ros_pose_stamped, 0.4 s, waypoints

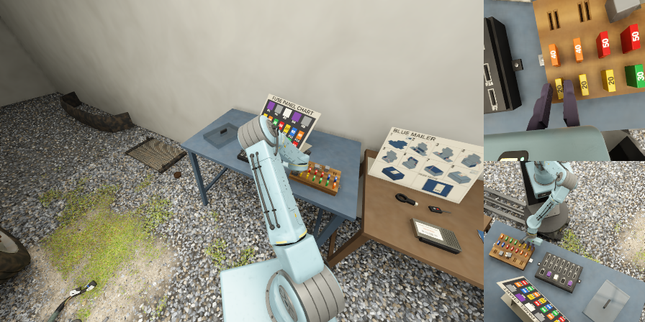R 572 -259 60, 43 -38 -82, -66 -75 0, 19. Base. Head -12 43. Camera 21 168 713, 72 -15 -68, -20 -98 0
pose: {position: {x: 0.5718, y: -0.2589, z: 0.0605}, orientation: {x: 0.891, y: -0.340, z: 0.282, w: 0.105}}
gripper: {position: 0.0187}
base: {forward: 0.0000, left: 0.0000, turn_left: 0.000}
head: {pan: -0.201, tilt: 0.749}

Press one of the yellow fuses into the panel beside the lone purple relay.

pose: {position: {x: 0.5741, y: -0.2569, z: 0.0556}, orientation: {x: 0.891, y: -0.339, z: 0.282, w: 0.105}}
base: {forward: -0.0001, left: -0.0001, turn_left: 0.000}
head: {pan: -0.198, tilt: 0.749}
